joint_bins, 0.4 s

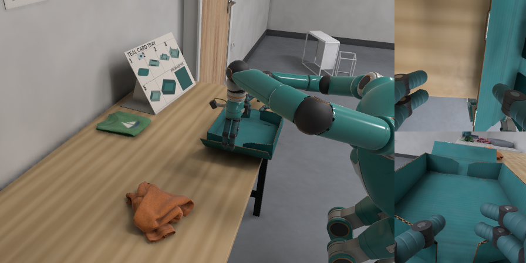R joints 58 68 -19 86 142 -71 1, 544 -198 862, 3 97 -24, 99 1 17, 34, tips 0 -25 144, 12 30 147, -12 23 145. L joints 139 71 -94 89 -69 91 -46, 563 225 932, 0 0 -100, -3 -100 0, 70, tips 0 44 145, 12 -43 147, -12 -43 147. Torso joints 324. Base. Camera 383 1286 1548, 24 -84 -48, -96 -29 3

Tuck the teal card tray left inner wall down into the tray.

128 128 128 128 128 128 128 87 128 128 128 128 128 128 128 128 128 121 139 127 131 123 124 118 109 128 126 128 128 131 128 128 131 128 128 128 128 128
